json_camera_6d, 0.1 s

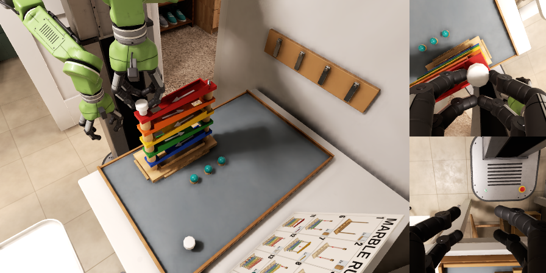R -328 -25 831, -11 59 80, 79 -44 43, 44, tips 18 -30 146, 18 30 147, -18 30 146, -18 -30 147. L -147 -89 589, -6 64 76, -99 7 -14, 23, tips 18 19 146, 18 -20 146, -18 -7 141, -18 7 141. Base. Camera 1446, 6 -65 -76
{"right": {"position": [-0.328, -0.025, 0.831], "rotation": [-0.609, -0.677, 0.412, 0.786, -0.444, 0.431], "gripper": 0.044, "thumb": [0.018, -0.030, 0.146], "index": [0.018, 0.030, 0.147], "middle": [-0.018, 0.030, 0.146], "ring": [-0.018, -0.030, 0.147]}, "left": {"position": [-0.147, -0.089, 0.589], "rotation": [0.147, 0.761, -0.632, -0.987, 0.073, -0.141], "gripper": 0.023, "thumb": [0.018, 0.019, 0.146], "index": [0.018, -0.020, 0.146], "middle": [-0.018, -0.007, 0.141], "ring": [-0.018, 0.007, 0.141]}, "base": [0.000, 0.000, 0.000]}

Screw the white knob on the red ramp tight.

{"right": {"position": [-0.328, -0.026, 0.831], "rotation": [-0.609, -0.677, 0.412, 0.785, -0.444, 0.431], "gripper": 0.044, "thumb": [0.018, -0.030, 0.146], "index": [0.018, 0.030, 0.147], "middle": [-0.018, 0.029, 0.146], "ring": [-0.018, -0.030, 0.147]}, "left": {"position": [-0.144, -0.089, 0.588], "rotation": [0.025, 0.765, -0.644, -0.998, -0.020, -0.063], "gripper": 0.007, "thumb": [0.018, -0.015, 0.127], "index": [0.018, 0.026, 0.117], "middle": [-0.018, 0.023, 0.121], "ring": [-0.018, -0.023, 0.121]}, "base": [0.000, 0.000, 0.000]}
